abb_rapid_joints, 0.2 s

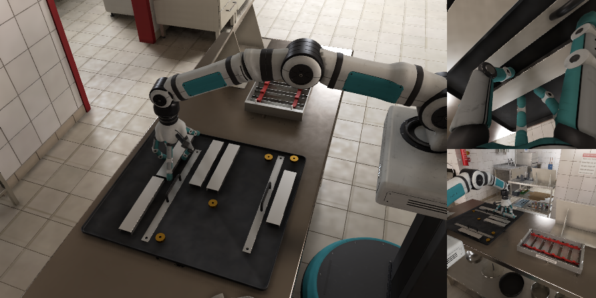R joints -8 71 43 0 65 8, 788 96 19, 0 0 -100, 100 0 0, 50, tips 0 -33 147, 111 -36 130, 19 26 147, -19 27 147, -109 -35 133. Torso joints 742. Base. Camera 278 907 933, 27 -67 -69, -94 -34 -4
MoveAbsJ [-7.5,71.4,43.1,-0.2,65.4,7.9], vmax, fine, tool0;
g_MoveTo 49.5;
Set_thumb [0.0,-32.8,146.6];
Set_index [111.5,-36.2,130.5];
Set_middle [19.4,26.3,146.6];
Set_ring [-19.2,26.5,146.6];
Set_little [-109.2,-35.2,132.6];
Set_torso [741.8];
Set_base [0.0,0.0,0.0];

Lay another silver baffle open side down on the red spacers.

MoveAbsJ [-7.5,71.3,43.1,-0.2,65.3,7.9], vmax, fine, tool0;
g_MoveTo 45.5;
Set_thumb [0.0,-29.3,146.6];
Set_index [113.0,-36.8,129.0];
Set_middle [17.4,23.7,146.6];
Set_ring [-17.2,24.0,146.6];
Set_little [-113.0,-36.4,128.7];
Set_base [-0.1,-0.1,0.0];
